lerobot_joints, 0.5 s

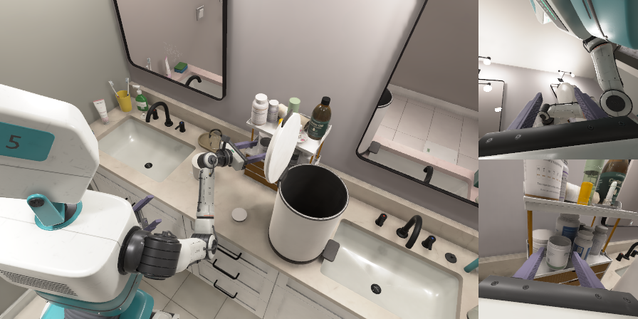R joints 29 9 -9 95 -43 -72 -132, 653 -419 214, 68 -68 -27, -71 -70 0, 71. L joints 49 11 -123 78 57 93 136, 295 -90 187, 11 -61 79, -76 -56 -32, 82. Torso joints 392. Camera -239 -463 1104, 67 10 -73, 19 -98 4
{"right_j1.pos": 29.3, "right_j2.pos": 9.2, "right_j3.pos": -8.5, "right_j4.pos": 94.5, "right_j5.pos": -42.8, "right_j6.pos": -71.9, "right_j7.pos": -132.3, "right_grip.pos": 56, "left_j1.pos": 48.9, "left_j2.pos": 11.5, "left_j3.pos": -123.4, "left_j4.pos": 77.7, "left_j5.pos": 56.6, "left_j6.pos": 93.5, "left_j7.pos": 136.3, "left_grip.pos": 64, "t1.pos": 391.9}

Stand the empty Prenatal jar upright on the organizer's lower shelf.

{"right_j1.pos": 22.9, "right_j2.pos": 3.6, "right_j3.pos": -13.9, "right_j4.pos": 109.5, "right_j5.pos": -49.6, "right_j6.pos": -81.9, "right_j7.pos": -136.2, "right_grip.pos": 68, "left_j1.pos": 48.9, "left_j2.pos": 11.5, "left_j3.pos": -123.4, "left_j4.pos": 77.8, "left_j5.pos": 56.7, "left_j6.pos": 93.4, "left_j7.pos": 136.2, "left_grip.pos": 64, "t1.pos": 391.4}
